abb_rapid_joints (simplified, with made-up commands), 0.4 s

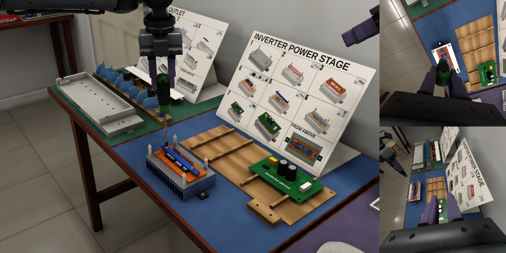R joints 60 59 -93 98 -29 19 -136, 462 -166 381, 12 76 -64, 99 -16 0, 22. L joints -28 3 -5 117 -36 -89 -90, 249 175 249, 0 -1 -100, 75 -66 1, 31. Torso joints 767. Base. Camera -281 -431 601, 62 60 -51, 70 -72 -1
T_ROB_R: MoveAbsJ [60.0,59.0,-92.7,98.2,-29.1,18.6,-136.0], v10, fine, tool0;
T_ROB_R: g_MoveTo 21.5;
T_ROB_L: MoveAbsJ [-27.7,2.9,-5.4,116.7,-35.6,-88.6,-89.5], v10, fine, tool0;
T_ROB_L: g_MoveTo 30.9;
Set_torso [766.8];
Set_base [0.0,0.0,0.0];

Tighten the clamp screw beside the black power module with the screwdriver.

T_ROB_L: MoveAbsJ [-27.5,2.9,-5.5,116.2,-34.8,-88.3,-88.1], v10, fine, tool0;
T_ROB_L: g_MoveTo 22.4;
Set_base [0.0,0.2,0.0];
